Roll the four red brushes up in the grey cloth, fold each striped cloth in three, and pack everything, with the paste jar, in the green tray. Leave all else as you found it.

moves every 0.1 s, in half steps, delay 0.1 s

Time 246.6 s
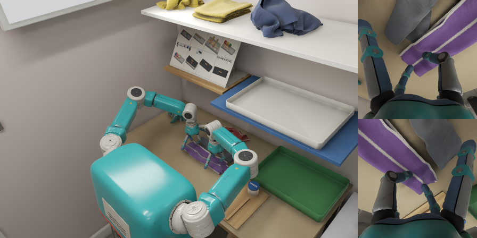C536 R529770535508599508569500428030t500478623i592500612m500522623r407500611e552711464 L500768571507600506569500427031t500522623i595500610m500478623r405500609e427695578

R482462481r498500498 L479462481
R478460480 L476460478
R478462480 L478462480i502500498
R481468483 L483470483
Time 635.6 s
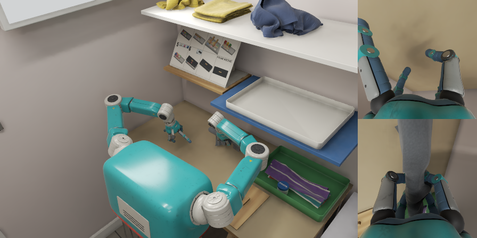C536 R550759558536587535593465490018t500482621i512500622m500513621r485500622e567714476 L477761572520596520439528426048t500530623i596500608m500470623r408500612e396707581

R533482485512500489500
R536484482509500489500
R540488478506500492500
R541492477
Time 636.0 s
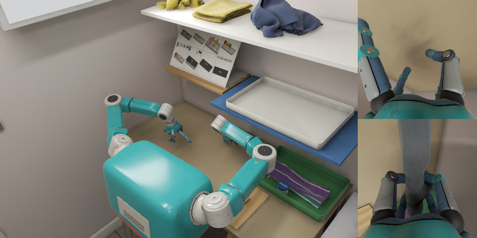C536 R558755554543580541590458487018t500482621i512500622m500513621r485500622e573713470 L477761572520596520439528426048t500530623i596500608m500470623r408500612e396707581

R543494478501500499500
R541496477501500499500
R541496477
R541496477
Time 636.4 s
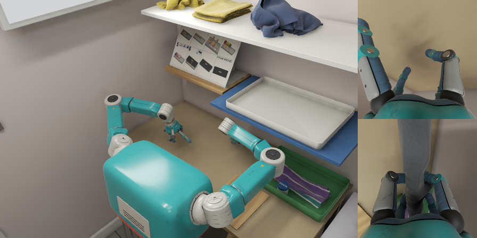C536 R567755550545579543589457487018t500482621i512500622m500513621r485500622e579713463 L477761572520596520439528426048t500530623i596500608m500470623r408500612e396707581

R541496477501500499500
R541496477
R541496477
R540494475
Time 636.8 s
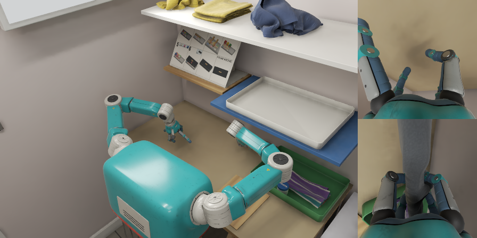C536 R577755545545578543589456486018t500482621i512500622m500513621r485500622e585712456 L477761572520596520439528426048t500530623i596500608m500470623r408500612e396707581

R540496475501500499500
R541496477
R541496477
R541494477
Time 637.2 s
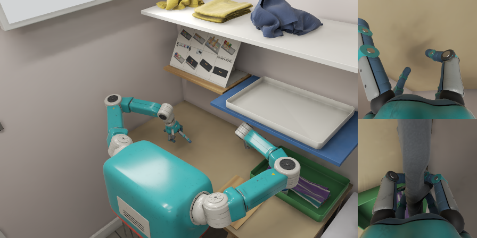C536 R586755540546577544588455486018t500482621i512500622m500513621r485500622e589712449 L477761572520596520439528426048t500530623i596500608m500470623r408500612e396707581

R541496477501500499500
R541496477
R541496477
R541496477
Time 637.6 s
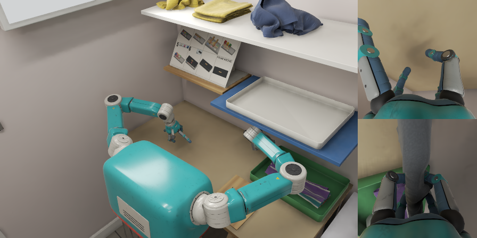C536 R596754535546577544588455486018t500482621i512500622m500513621r485500622e592712442 L477761572520596520439528426048t500530623i596500608m500470623r408500612e396707581

R542496474501500499500
R540496472
R537496470
R535496467
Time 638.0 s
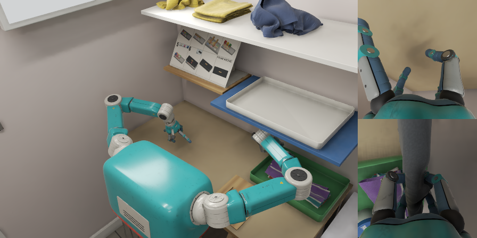C536 R605754530547576545588455486018t500482621i512500622m500513621r485500622e594712434 L477761572520596520439528426048t500530623i596500608m500470623r408500612e396707581

R533498465499500501500
R533498465
R533498465
R533498465499500501500
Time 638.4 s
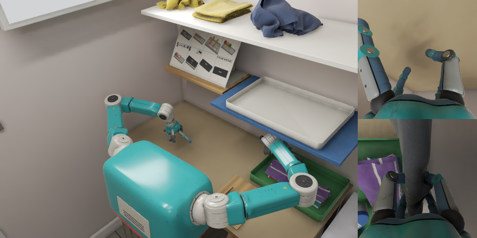C536 R613755523546577544588455486018t500482621i512500622m500513621r485500622e596711426 L477761572520596520439528426048t500530623i596500608m500470623r408500612e396707581

R533498465
R533498465
R533498465
R533498465499500501500
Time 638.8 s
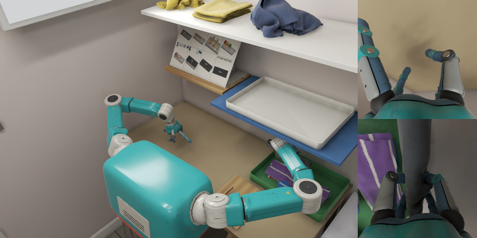C536 R621755515546577544588455486018t500482621i512500622m500513621r485500622e597711419 L477761572520596520439528426048t500530623i596500608m500470623r408500612e396707581

R533496465
R533496465
R535498467
R532498469500502503500
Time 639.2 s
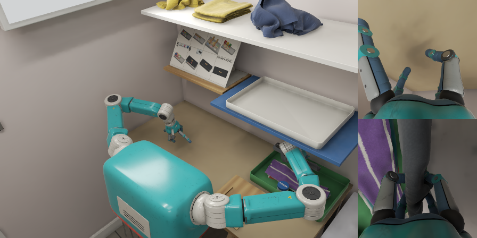C536 R628755508546578543589456487018t500482621i512500622m500513621r485500622e597710412 L477761572520596520439528426048t500530623i596500608m500470623r408500612e396707581

R525496474
R517496481
R513498485
R506498492
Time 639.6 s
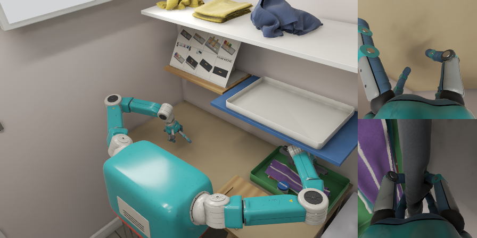C536 R634755503545578543589457486018t500482621i512500622m500513621r485500622e597710409 L477761572520596520439528426048t500530623i596500608m500470623r408500612e396707581

hold
R499496499
hold
hold
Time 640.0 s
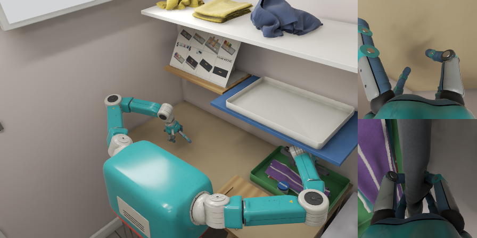C536 R634755503545578543589457486018t500482621i512500622m500513621r485500622e597710409 L477761572520596520439528426048t500530623i596500608m500470623r408500612e396707581

hold
hold
R500502500497498503500
R500506500496498504500
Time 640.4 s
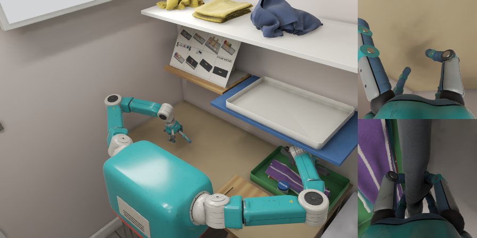C536 R634756503545578543589457486018t500482621i512500622m500513621r485500622e597710409 L477761572520596520439528426048t500530623i596500608m500470623r408500612e396707581

R500512503493500507500
R501516501491500508500
R503518503491500508500
R503518503491500508500
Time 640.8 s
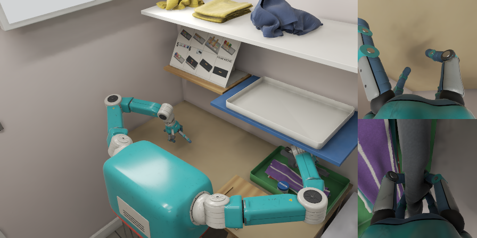C536 R635759503540583539591461489018t500482621i512500622m500513621r485500622e597711413 L477761572520596520439528426048t500530623i596500608m500470623r408500612e396707581

R504516504493500510500
R506516506493500510500
R508516506491500508500
R508516509493500507500
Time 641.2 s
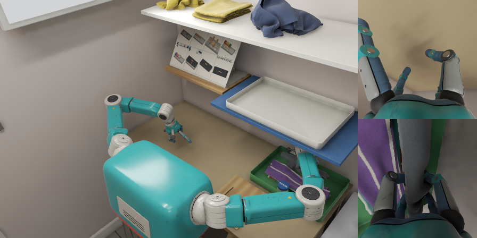C536 R636764504534588533594467491018t500482621i512500622m500513621r485500622e597713418 L477761572520596520439528426048t500530623i596500608m500470623r408500612e396707581

R508516509493500507500
R510516507493500507500
R508514509493500507500
R508514509494500506500
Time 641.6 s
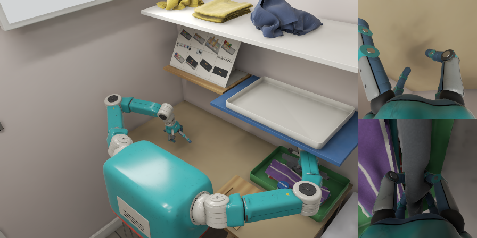C536 R638769506530591528596471493018t500482621i512500622m500513621r485500622e596716425 L477761572520596520439528426048t500530623i596500608m500470623r408500612e396707581

R508514509496500507500
R510516507496500507500
R510516507494500506500
R507516507494500506500
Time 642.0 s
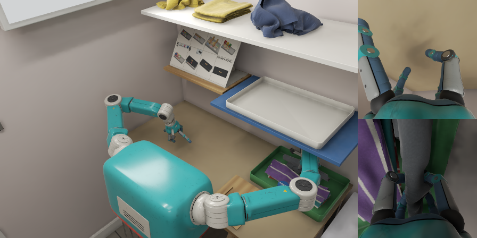C536 R640773508525594525597476494018t500482621i512500622m500513621r485500622e595718431 L477761572520596520439528426048t500530623i596500608m500470623r408500612e396707581

R506514506496500504500
R504512504496500504500
R501508501
R500504500
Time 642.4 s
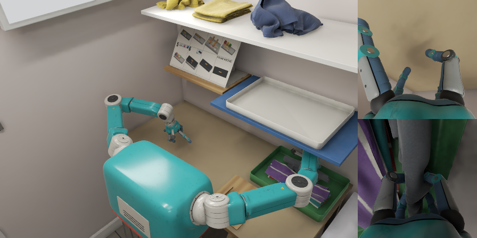C536 R642777510522595521598479495018t500482621i512500622m500513621r485500622e594720436 L477761572520596520439528426048t500530623i596500608m500470623r408500612e396707581

R501502499
hold
R497496500499500501500
hold
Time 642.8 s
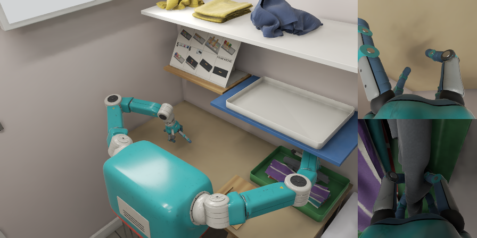C536 R642778510522595521598479495018t500482621i512500622m500513621r485500622e593720437 L477761572520596520439528426048t500530623i596500608m500470623r408500612e396707581

hold
hold
Ri486500493
Rt500499500i496500498m500498499r504500498
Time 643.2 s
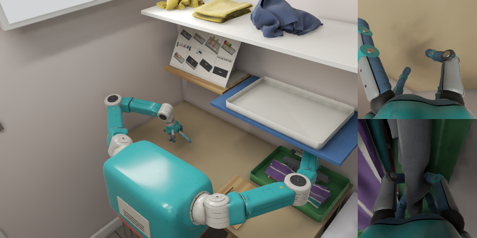C536 R642777510521596521598479495018t500482621i512500622m500513621r485500622e593720437 L477761572520596520439528426048t500530623i596500608m500470623r408500612e396707581

R499498499t500485502i517500501m500517502r485500501
Rt500477502i530500501m500530502r472500501
Rt500476501i532500501m500531501r471500501
Ri521500500m500520500r481500500
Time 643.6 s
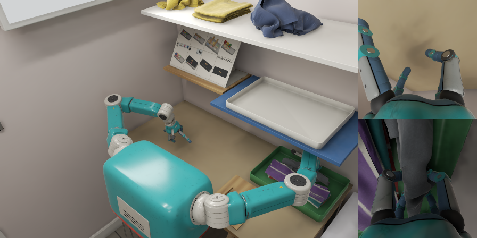C536 R642778510521596521598479495053t500465623i530500623m500531623r468500623e593720437 L477761572520596520439528426048t500530623i596500608m500470623r408500612e396707581

Rt500494500i509500500m500509500r492500500
Ri503500500m500502500r497500500
Rr498500500
hold
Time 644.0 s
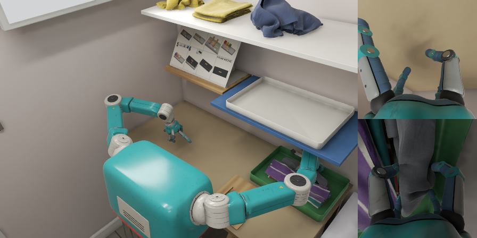C536 R642778510521596521598479495076t500455623i544500623m500545623r456500623e593720437 L477761572520596520439528426048t500530623i596500608m500470623r408500612e396707581

Rr497500501
hold
R500496497
hold
Rr498500500
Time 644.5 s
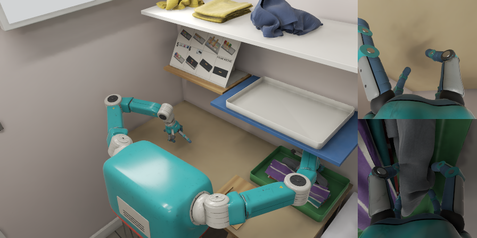C536 R642777510521596521598479495076t500455623i545500623m500545623r455500624e593720437 L477761572520596520439528426048t500530623i596500608m500470623r408500612e396707581

R497496497
hold
hold
Rr501500500
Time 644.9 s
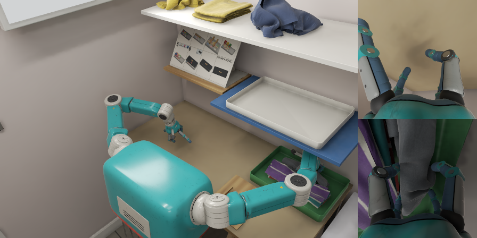C536 R641777510521596521598479495076t500455623i545500623m500545623r454500623e593720436 L477761572520596520439528426048t500530623i596500608m500470623r408500612e396707581

R499494499
hold
hold
R499494499
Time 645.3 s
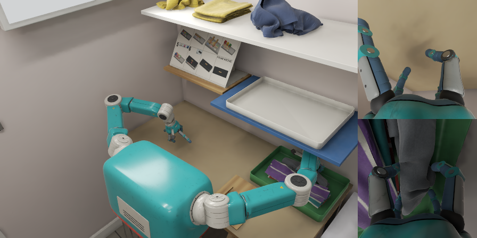C536 R641777509521596521598479495076t500455623i545500623m500545623r455500623e593720436 L477761572520596520439528426048t500530623i596500608m500470623r408500612e396707581

hold
R499492499
R499490499
hold
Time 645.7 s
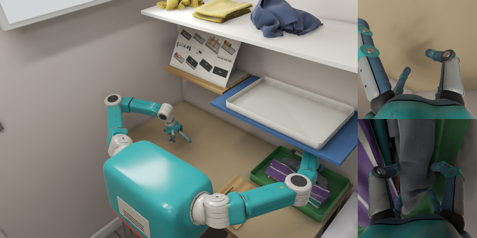C536 R641776509521596521598479495076t500455623i545500623m500545623r455500623e594719436 L477761572520596520439528426048t500530623i596500608m500470623r408500612e396707581

R500500500
R501508501
R501508501
hold
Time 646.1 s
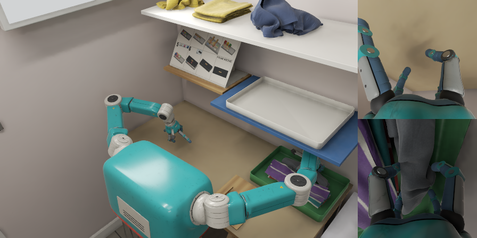C536 R642777510521596521598479495076t500455623i545500623m500545623r455500623e593720437 L477761572520596520439528426048t500530623i596500608m500470623r408500612e396707581

hold
hold
hold
R499496499
hold
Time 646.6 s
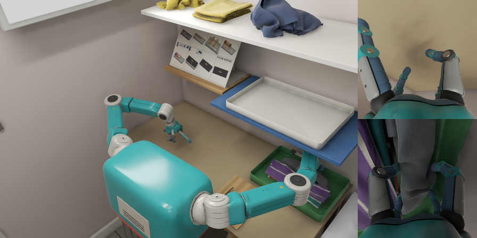C536 R642777510521596520598479495076t500455623i545500623m500545623r455500623e593720437 L477761572520596520439528426048t500530623i596500608m500470623r408500612e396707581

R497496497
hold
R499494499
hold
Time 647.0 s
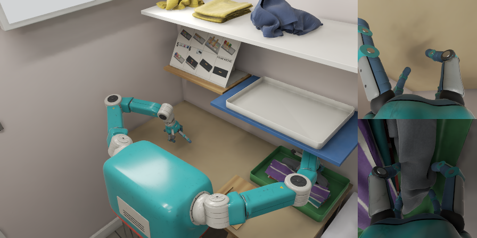C536 R641777510521596521598479495076t500455623i545500623m500545623r455500623e593720436 L477761572520596520439528426048t500530623i596500608m500470623r408500612e396707581

R499494499
hold
R497494497
hold
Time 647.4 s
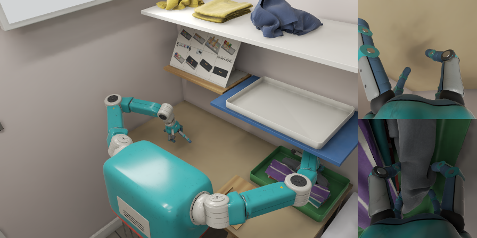C536 R641777509521596521598480495076t500455623i545500623m500545623r455500623e594720436 L477761572520596520439528426048t500530623i596500608m500470623r408500612e396707581

R499494499
R499492499
R499488499
R499484499501500499500
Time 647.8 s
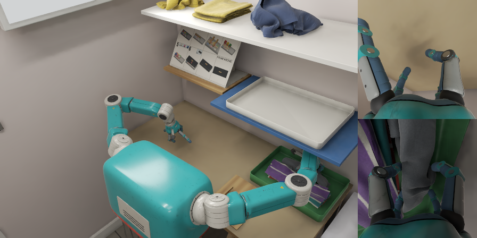C536 R641776509521596521598479495076t500455623i545500623m500545623r455500623e594719436 L477761572520596520439528426048t500530623i596500608m500470623r408500612e396707581

R499480499
R497474497503500497500
R497468497503500497500
R496466496504500496500
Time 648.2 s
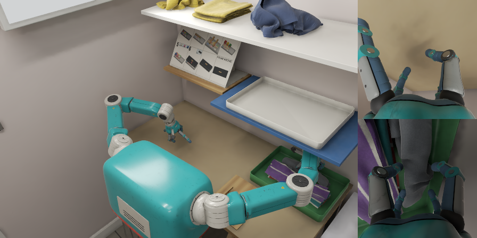C536 R641771509523595522597478495076t500455623i545500623m500545623r455500623e594717433 L477761572520596520439528426048t500530623i596500608m500470623r408500612e396707581

R492468494506500494500
R487470493506500494500
R487470493507500493500
R483470491507500490500
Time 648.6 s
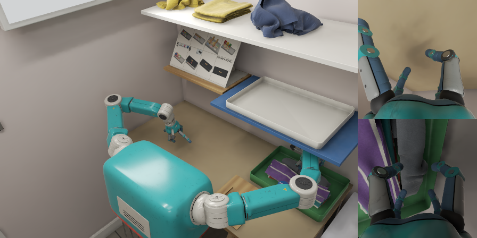C536 R639764508527592527596474494076t500455623i545500623m500545623r455500623e596714427 L477761572520596520439528426048t500530623i596500608m500470623r408500612e396707581

R480474488509500489500
R479478487510500490500
R478482485509500492500
R475484485509500492500
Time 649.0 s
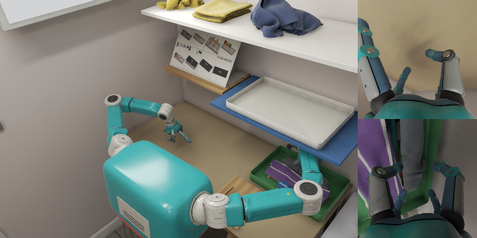C536 R635760506534588533594467491076t500455623i545500623m500545623r455500623e597711419 L477761572520596520439528426048t500530623i596500608m500470623r408500612e396707581

R473486484507500493500
R476488484507500493500
R479492487506500494500
R485494490504500496500
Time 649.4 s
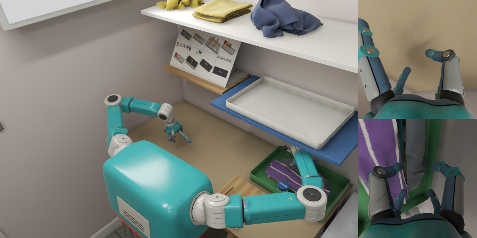C536 R630758503539584537592462490076t500455623i545500623m500545623r455500623e597710412 L477761572520596520439528426048t500530623i596500608m500470623r408500612e396707581

R489494494
R493494496
hold
hold
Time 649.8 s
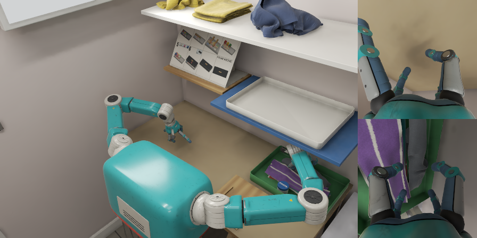C536 R629757502540584538592462489076t500455623i545500623m500545623r455500623e597710410 L477761572520596520439528426048t500530623i596500608m500470623r408500612e396707581

hold
R489496505501500499500t500492500i509500500m500509500r492500500
R476496509t500483500i517500500m500517500r483500500
R463494513501500499500t500476500i524500500m500524500r476500500
R456494518503500497500i521500499m500520500r479500499
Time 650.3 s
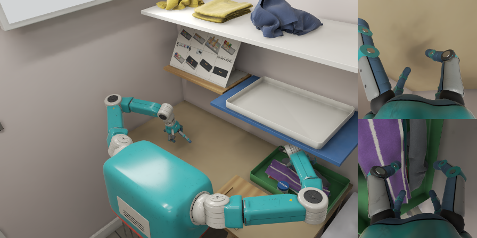C536 R625757503540583539591461489099t500443624i556500624m500556624r444500624e597710411 L477761572520596520439528426048t500530623i596500608m500470623r408500612e396707581

R452494519m500513499
R450494520503500497500t500494499
R451494522i501500500e500492523
R452494519503500497500t500499500e500494520
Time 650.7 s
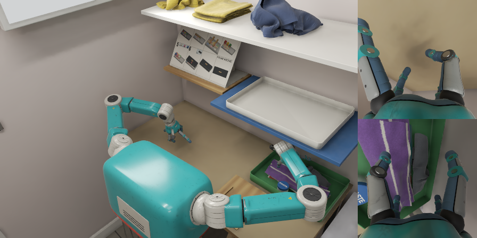C536 R615757508542581540591460488126t500427623i573500623m500572623r427500623e597709415 L477761572520596520439528426048t500530623i596500608m500470623r408500612e396707581

R452494519
R452496519500500497500
R451492522501500496500
R450494520503500497500
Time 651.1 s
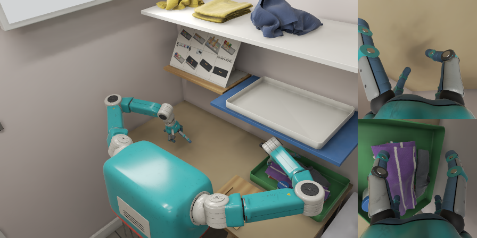C536 R604756513543580541590458488126t500427623i573500623m500573623r427500623e596710421 L477761572520596520439528426048t500530623i596500608m500470623r408500612e396707581

R456496518
R464494515501500499500
R472494511503500497500
R479496507
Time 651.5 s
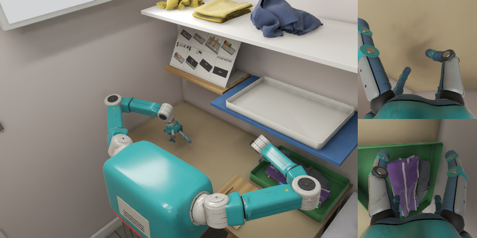C536 R596755516545579543589457487126t500427623i573500623m500573623r427500623e596710426 L477761572520596520439528426048t500530623i596500608m500470623r408500612e396707581

hold
R497496500
hold
hold
R489496494 Lt500504500m500496500
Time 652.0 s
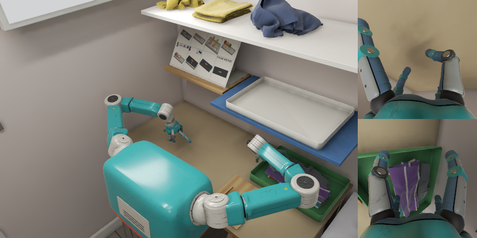C536 R594755517545578543589456486126t500427623i573500623m500573623r427500623e596710427 L477761572520596520439528426048t500530623i596500608m500470623r408500612e396707581

R476494490499500501500 Lt500513500m500487500
R465490484 Lt500520500m500480500
R458488479499500501500 Lt500525500m500474500
R455488479499500501500 Lt500526500m500472500
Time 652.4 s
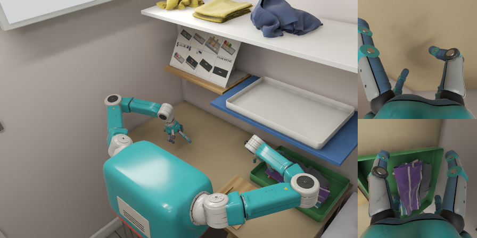C536 R588754515544579543589457487126t500427623i573500623m500573623r427500623e596709427 L477761572520596520439528426077t500546623i596500608m500455624r408500612e396707581

R455488479497500503500 Lt500521500m500477499
R454490481496500504500 Lt500511500m500485499
R455490479496500504500 Lt500505500
R454490478494500506500 Lt500504500
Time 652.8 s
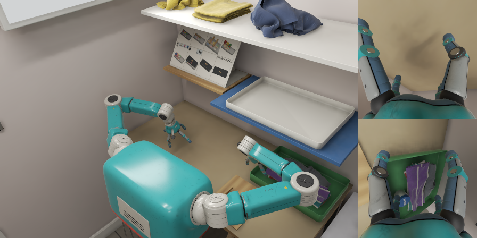C536 R578752510543581541590459488126t500427623i573500623m500573623r427500623e595708428 L477761572520596520439528426126t500570623i596500608m500428623r408500612e396707581

R454492478493500507500 Lt500502500
R455492477491500508500
R457492478491500511500
R455492477490500513500
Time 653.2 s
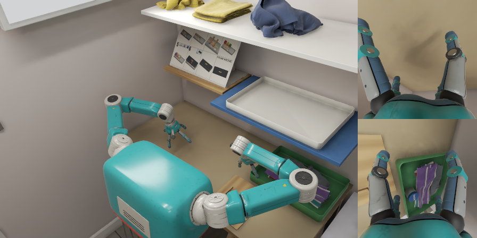C536 R569751505538585536592463490126t500427623i573500623m500573623r427500623e595706431 L477761572520596520439528426126t500572624i596500608m500427623r408500612e396707581

R457494475490500510500
R457494478490500510500
R457492478490500510500
R461492479491500508500
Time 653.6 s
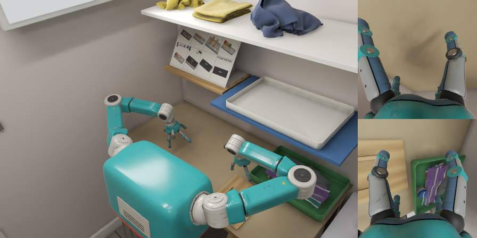C536 R559750500531590530595470492126t500427623i573500623m500573623r427500623e594705434 L477761572520596520439528426126t500572624i596500608m500427623r408500612e396707581

R465494481493500510500e497490511
R475494485494500508500
R482496490496500504500
hold
